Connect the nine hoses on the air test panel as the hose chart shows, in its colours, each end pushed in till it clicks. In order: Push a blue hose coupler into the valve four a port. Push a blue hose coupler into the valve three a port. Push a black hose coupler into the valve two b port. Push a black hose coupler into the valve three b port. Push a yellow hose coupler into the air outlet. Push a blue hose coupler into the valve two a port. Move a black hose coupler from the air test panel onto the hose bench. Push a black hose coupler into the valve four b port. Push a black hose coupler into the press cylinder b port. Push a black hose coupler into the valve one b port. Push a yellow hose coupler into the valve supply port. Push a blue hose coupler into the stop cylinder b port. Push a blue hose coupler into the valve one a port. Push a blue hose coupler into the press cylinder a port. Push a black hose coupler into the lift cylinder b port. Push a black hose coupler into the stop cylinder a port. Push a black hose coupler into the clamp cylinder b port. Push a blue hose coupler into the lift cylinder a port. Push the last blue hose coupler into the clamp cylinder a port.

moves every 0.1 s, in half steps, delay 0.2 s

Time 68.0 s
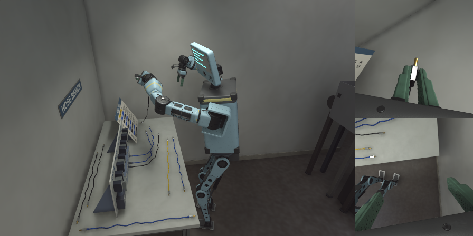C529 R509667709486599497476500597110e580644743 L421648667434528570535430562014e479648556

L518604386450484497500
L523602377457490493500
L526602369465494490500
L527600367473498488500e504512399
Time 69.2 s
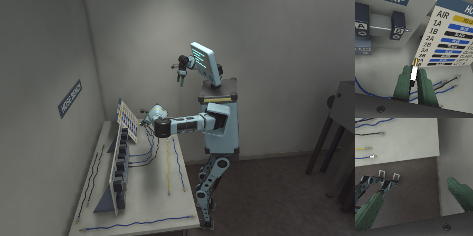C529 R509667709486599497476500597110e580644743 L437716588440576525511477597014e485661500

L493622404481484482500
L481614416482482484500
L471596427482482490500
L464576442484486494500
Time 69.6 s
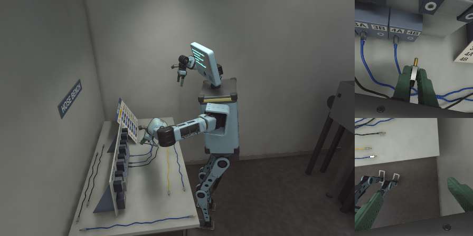C529 R509667709486599497476500597110e580644743 L436739569448585510498488599014e488668495

L463550458488488499500
L464532470492490502500
L475516483495494503500
L485506491496498502500
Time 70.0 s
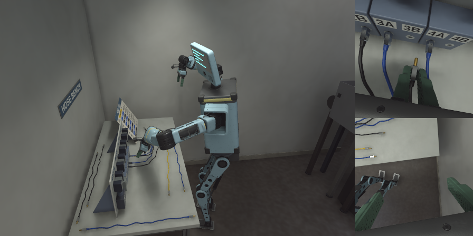C529 R509667709486599497476500597110e580644743 L429753558451587496487498599014e487673499

L493500494
hold
L500500500
hold
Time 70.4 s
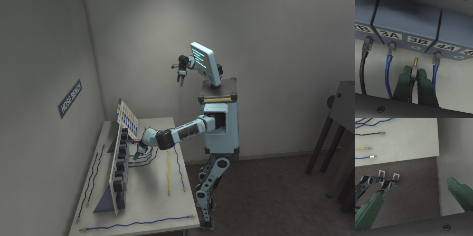C529 R509667709486599497476500597110e580644743 L426755556451587493486500599014e487674500

hold
hold
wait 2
L495500498
L489500494
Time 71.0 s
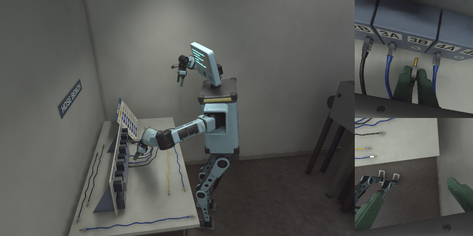C529 R509667709486599497476500597110e580644743 L426755556451587493486500599014e487674500

L483502492499500503500
L479502492
L480502494
L480498496
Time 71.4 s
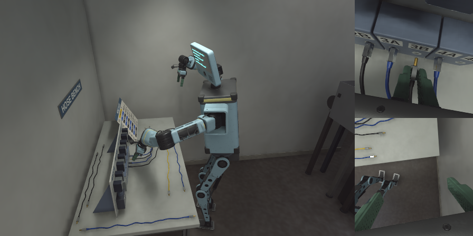C529 R509667709486599497476500597110e580644743 L422755555450586492486500599014e486674500

L480498496
L475498494500500504500
L472498493499500507500
L474496492499498507500
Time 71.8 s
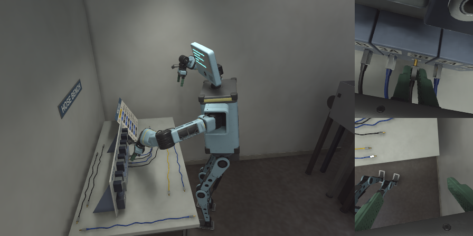C529 R509667709486599497476500597110e580644743 L419755554450586493486500599014e486674501

L472496491
L469494490499498507500
hold
L479494492
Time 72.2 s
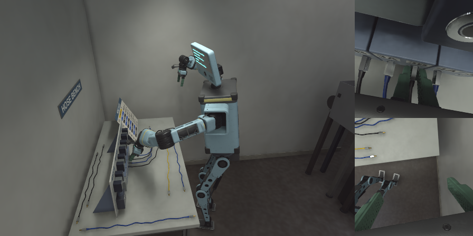C529 R509667709485599497476500597110e580644743 L418755554449586493486500599014e486674502

L489496496500500504500e498492501
L502498499500500500500
L504500500
hold
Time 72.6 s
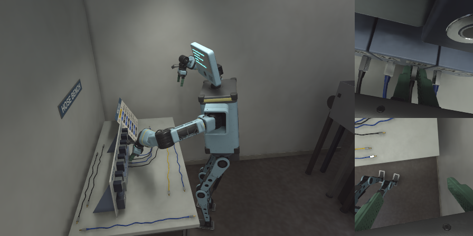C529 R509667709486599497476500597110e580644743 L418755554450586493486500599014e485673502

hold
hold
L500500500
hold
hold
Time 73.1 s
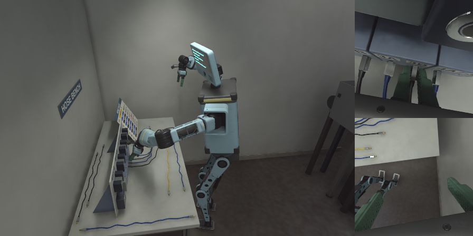C529 R509667709486599497476500597110e580644743 L418755554449586493485500599014e485673502

hold
L502500499500500500511
L503500501
L503498501
hold
L500498500
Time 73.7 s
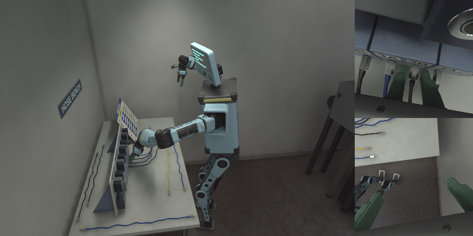C529 R509667709486599497476500597110e580644743 L418755554449586493486500599025e485674502

L506490499
L513478500
L527462496500492500500
L543450489500482500500
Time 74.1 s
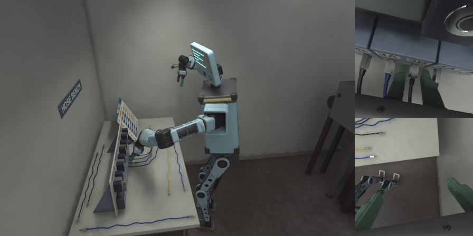C529 R509667709486599497476500597110e579644743 L419754554449586492485500599025e486672500

L560448472500470500500
L571458454500456500500
L579472437500448500500
L584484428501444497500
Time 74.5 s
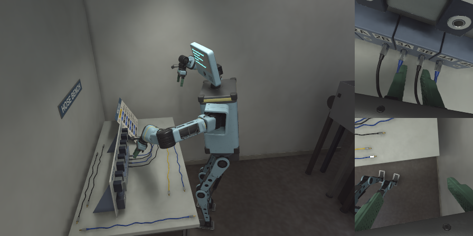C529 R509667709486599497476500597110e580644743 L430744550451586484469500595025e490668493

L588496420501442497500e534496458
L593502415500442500500
L595506414500444500500
L596510412499444498500
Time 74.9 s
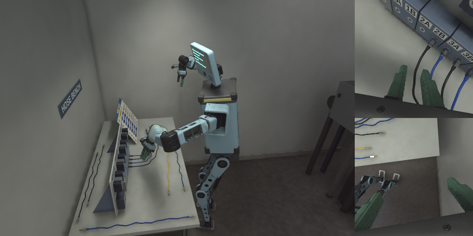C529 R509667709486599497476500597110e580644743 L451741532464586465430499571025e497667483

L594516413499444498500
L594520413499442498500
L589524417499442498500
L584530424500444500500
